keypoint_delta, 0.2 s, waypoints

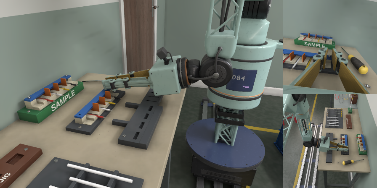R -109 279 632, -92 24 30, 30 -1 95, 17. Base. Camera 336, -1 46 89, 100 2 0

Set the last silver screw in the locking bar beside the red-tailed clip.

R508479499500501499500504499 B500500500
